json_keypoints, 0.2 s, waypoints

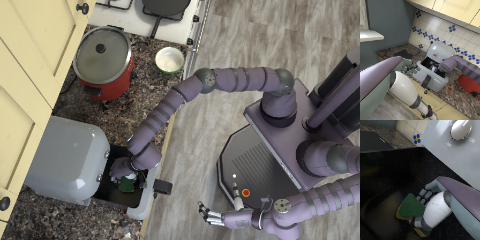R 811 -203 56, 6 9 -99, 85 -53 1, 35, tips 16 9 140, 22 60 141, 4 58 141, -13 58 137, -27 54 121. L 569 69 301, -4 -82 -58, -100 2 4, 114, tips 15 24 137, 21 -109 141, 4 -109 141, -13 -110 136, -28 -111 118. Camera 832 179 1536, -22 -31 -93, -85 53 3
{"right": {"points": [804.4, -213.3, 175.5, 787.9, -188.5, 56.0, 835.0, -217.6, 56.3], "thumb": [15.8, 8.6, 140.1], "index": [21.6, 59.6, 141.2], "middle": [3.5, 58.4, 140.9], "ring": [-13.1, 57.6, 136.8], "little": [-27.2, 54.1, 120.6]}, "left": {"points": [573.9, 166.7, 370.3, 502.3, 70.0, 303.7, 636.4, 67.4, 298.5], "thumb": [15.0, 24.4, 137.4], "index": [21.1, -109.3, 140.6], "middle": [4.0, -109.3, 140.5], "ring": [-12.6, -110.0, 135.9], "little": [-28.0, -111.1, 118.1]}}

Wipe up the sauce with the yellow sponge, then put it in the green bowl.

{"right": {"points": [838.1, -188.6, 173.4, 829.4, -169.4, 53.6, 863.5, -191.9, 54.4], "thumb": [14.7, 17.7, 139.4], "index": [21.4, 56.2, 140.2], "middle": [3.7, 55.4, 140.0], "ring": [-12.8, 55.7, 136.2], "little": [-27.2, 54.9, 120.6]}, "left": {"points": [574.6, 167.1, 370.0, 503.1, 70.4, 303.4, 637.1, 67.8, 298.3]}}
